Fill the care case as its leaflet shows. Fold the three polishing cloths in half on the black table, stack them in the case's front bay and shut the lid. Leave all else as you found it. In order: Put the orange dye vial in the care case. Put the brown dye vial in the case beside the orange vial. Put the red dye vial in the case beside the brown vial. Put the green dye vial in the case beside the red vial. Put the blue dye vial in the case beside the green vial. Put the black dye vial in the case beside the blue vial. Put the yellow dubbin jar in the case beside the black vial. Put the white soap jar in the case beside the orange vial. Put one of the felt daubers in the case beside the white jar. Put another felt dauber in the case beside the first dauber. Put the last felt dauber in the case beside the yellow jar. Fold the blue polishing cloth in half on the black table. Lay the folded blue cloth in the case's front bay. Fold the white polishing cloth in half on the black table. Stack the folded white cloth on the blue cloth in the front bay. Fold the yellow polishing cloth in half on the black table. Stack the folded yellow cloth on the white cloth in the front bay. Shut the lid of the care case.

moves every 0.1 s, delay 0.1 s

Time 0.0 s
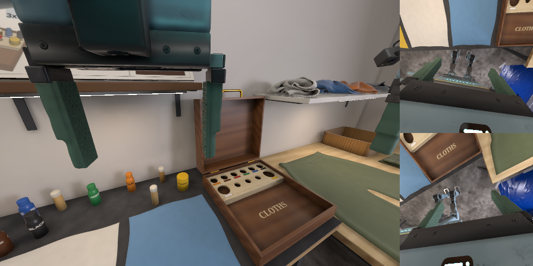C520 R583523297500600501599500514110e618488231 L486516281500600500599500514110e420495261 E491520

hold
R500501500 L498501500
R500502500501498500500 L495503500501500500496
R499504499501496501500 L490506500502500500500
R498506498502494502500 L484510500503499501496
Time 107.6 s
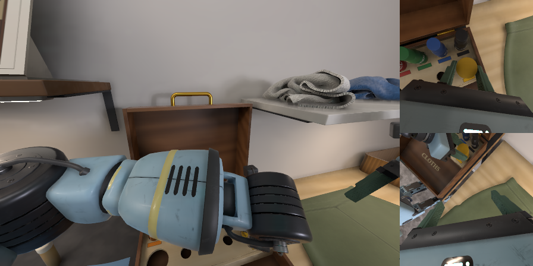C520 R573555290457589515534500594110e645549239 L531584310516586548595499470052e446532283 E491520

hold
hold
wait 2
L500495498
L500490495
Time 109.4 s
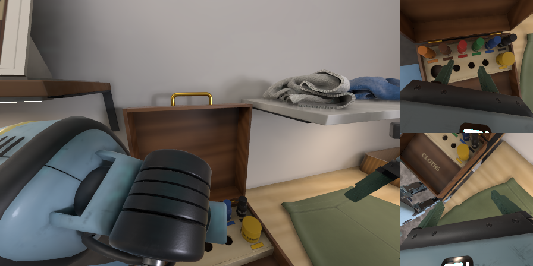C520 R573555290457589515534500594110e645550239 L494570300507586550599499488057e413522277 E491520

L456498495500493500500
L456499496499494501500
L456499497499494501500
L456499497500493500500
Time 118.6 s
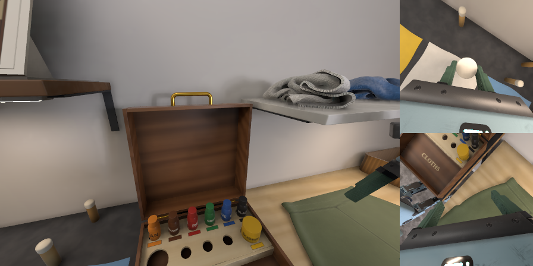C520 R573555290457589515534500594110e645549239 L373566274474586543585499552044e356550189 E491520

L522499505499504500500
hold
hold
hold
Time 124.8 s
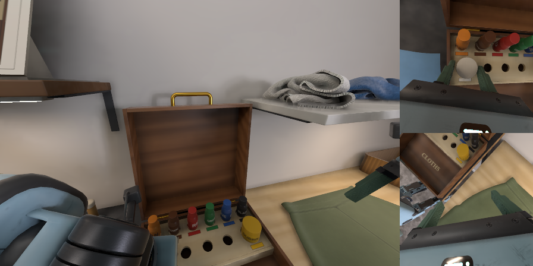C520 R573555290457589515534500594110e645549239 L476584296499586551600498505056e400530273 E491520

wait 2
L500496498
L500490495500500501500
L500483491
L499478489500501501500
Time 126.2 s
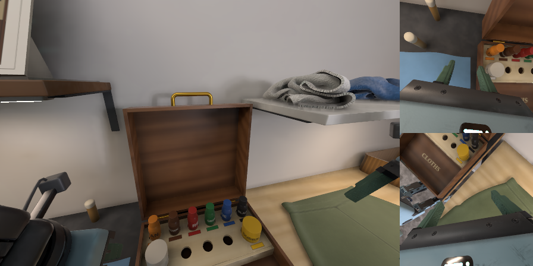C520 R573555290457589515534500594110e645550239 L447573290495586550599499511053e372530248 E491520

L456501498500497501500
L457501498500497500500
L458504500500497500500
L459508502500497500500
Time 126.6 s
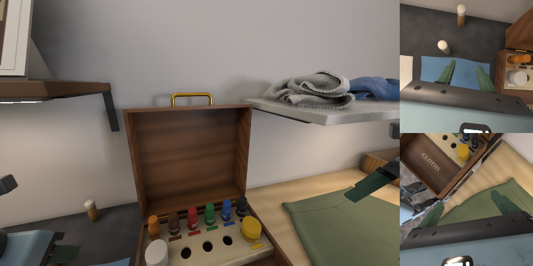C520 R573556290457589515534500594110e645550239 L428574289493586550599499515050e361538230 E491520

L467517506500497500500
L476525509500498501497
L486527513500499501497
L494524515e500505502
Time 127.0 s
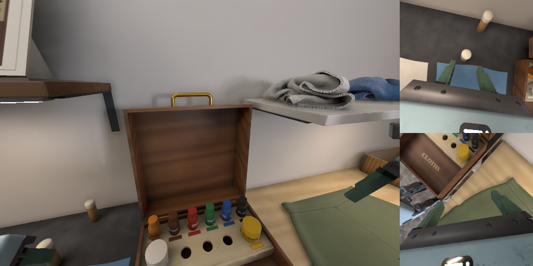C520 R573555290457589515534500594110e645550239 L416580292491587549598500518049e358544222 E491520

L499518513
L500511509
L501506504
hold
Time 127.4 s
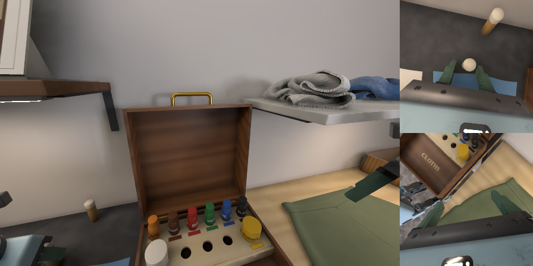C520 R573555290457589515534500594110e645549239 L414589297491587549598500518047e358545224 E491520

hold
L501500500500500500496
hold
L501500500500500500496
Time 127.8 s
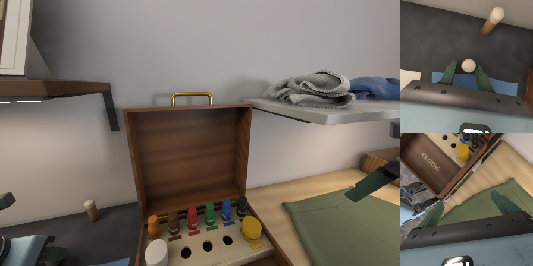C520 R573555290457589515534500594110e645549239 L415589298491586549598500518043e358545224 E491520

hold
L500499500500500500496
hold
L500500500500500500496
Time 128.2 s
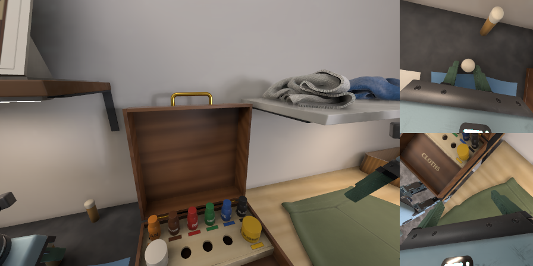C520 R573555290457589515534500594110e645549239 L415589297491586549598500518036e358545224 E491520

hold
L500500500500500500496
L500500500
L500500500500500500496
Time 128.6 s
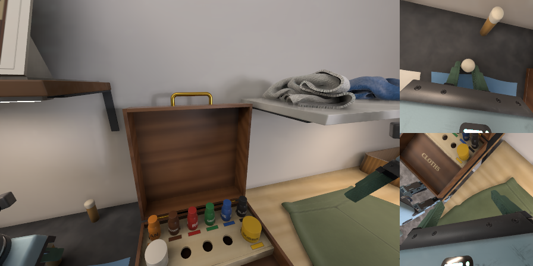C520 R573555290457589515534500594110e645549239 L415589297491586549598500518028e358545224 E491520

hold
L500500500500500500496
hold
L500500500500500500496
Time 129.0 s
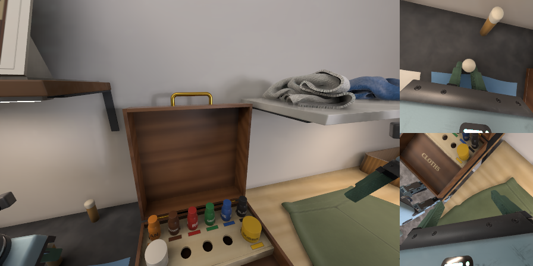C520 R573555290457589515534500594110e645549239 L415589297491586549598500518021e358545224 E491520

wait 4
L501496499
L502492498
L504486497
L509481496
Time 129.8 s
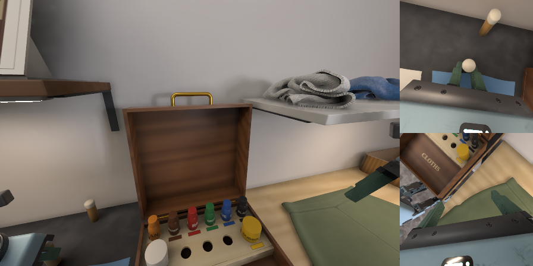C520 R573555290457589515534500594110e645549239 L416585297491586550598500518021e359544225 E491520

L519479495
L529479494
L534481494e513480529
L535483495
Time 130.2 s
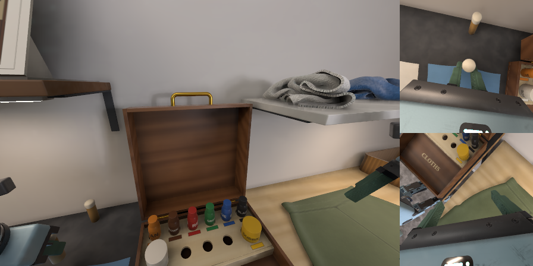C520 R573555290457589515534500594110e645549239 L427576294491586550598500518021e363538234 E491520

L535485496500501500500
L535486496
L536488497500502499500
L536490498
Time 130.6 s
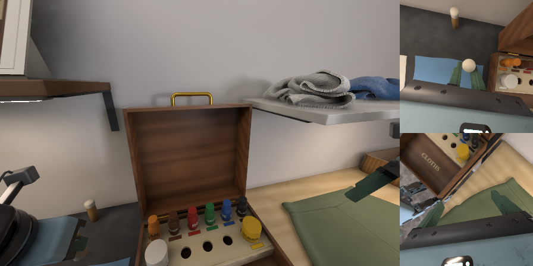C520 R573555290457589515534500594110e645549239 L440571292491586550598500517021e370532245 E491520

L536493499500502500500e528482528
L537496500500502500500e530483527
L538498502500503500500
L538499504500503500500
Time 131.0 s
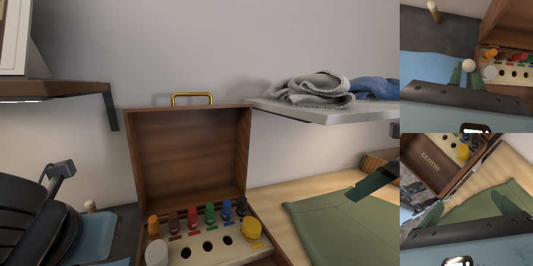C520 R573555290457589515534500594110e645549239 L459568292493586550599500514021e386523261 E491520

L537499506501503500500
L537500508501504500500
L537501508500503499500e533494518
L537503508500502499500
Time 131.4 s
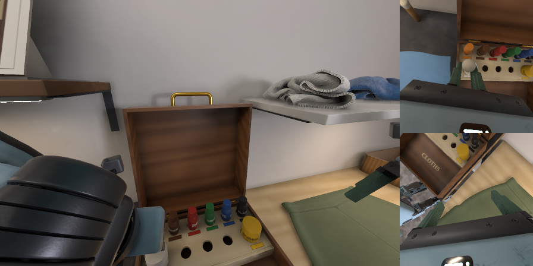C520 R573555290457589515534500594110e645549239 L475568295496586551600500509021e401520270 E491520

L536507509
L533513509
L524517506
L514518503
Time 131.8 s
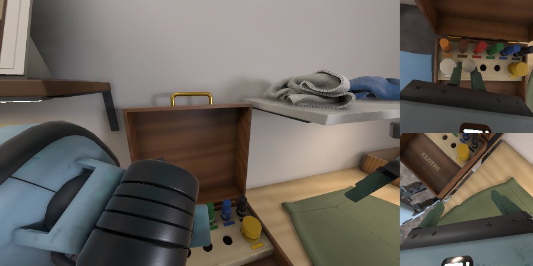C520 R573555290457589515534500594110e645549239 L489573299496586551600499508021e415522277 E491520

L506516501
L502511500
hold
L500501500
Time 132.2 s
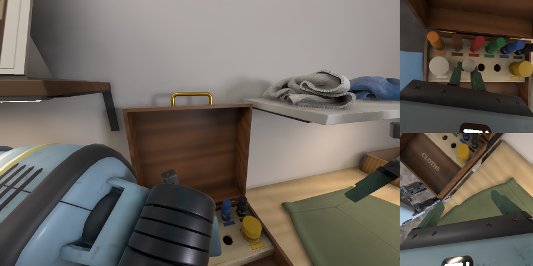C520 R573555290457589515534500594110e645549239 L491578299496586551600499508021e417524278 E491520

L500500500
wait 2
L500502499
L500503499499500501500
L500504499
L500503499
